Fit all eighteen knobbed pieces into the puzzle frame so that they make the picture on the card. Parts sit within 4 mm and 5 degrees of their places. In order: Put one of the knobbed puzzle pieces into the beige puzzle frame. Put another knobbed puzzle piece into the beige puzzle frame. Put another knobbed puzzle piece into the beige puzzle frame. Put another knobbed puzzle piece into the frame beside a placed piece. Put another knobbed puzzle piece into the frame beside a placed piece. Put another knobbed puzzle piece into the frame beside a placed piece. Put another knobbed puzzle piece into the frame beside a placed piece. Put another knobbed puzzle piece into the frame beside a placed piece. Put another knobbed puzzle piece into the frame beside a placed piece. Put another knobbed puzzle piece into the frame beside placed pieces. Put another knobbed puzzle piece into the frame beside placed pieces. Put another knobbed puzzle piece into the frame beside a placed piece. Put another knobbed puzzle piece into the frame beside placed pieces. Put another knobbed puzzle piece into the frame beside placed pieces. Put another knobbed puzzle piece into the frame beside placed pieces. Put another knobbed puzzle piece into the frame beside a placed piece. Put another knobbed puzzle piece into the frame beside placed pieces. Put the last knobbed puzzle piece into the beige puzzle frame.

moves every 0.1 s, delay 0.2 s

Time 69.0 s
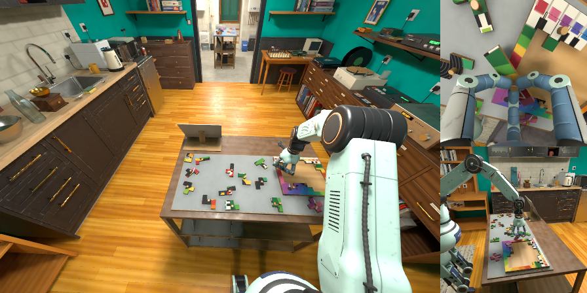C545 R593666371500600500595500470007t500489631i510506631m491505632e574547308

R507503508500538499500
R506505507500534499500
R505507506500528500500
R504514504500518500500
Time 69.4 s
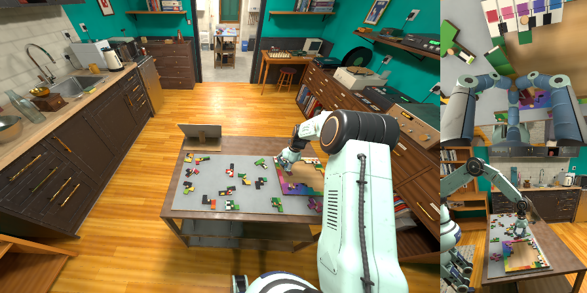C545 R596667375500600500563500423007t500489631i510506631m491505632e575551309

R502518502
R500513501501501500500
hold
hold
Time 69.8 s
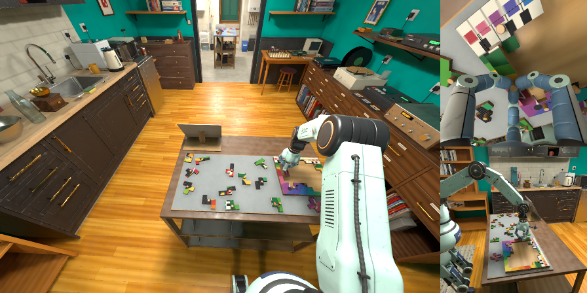C545 R597673376500600500545500411007t500489631i510506631m491505632e576555312

hold
hold
R500501500
R499502500499500500500
R499504500
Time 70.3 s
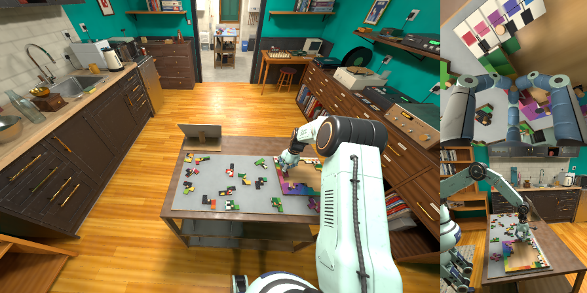C545 R597674376500600501545500411007t500489631i510506631m491505632e576555312

R499506501499500500500
R499506501499499500500
R500505501
R500505500
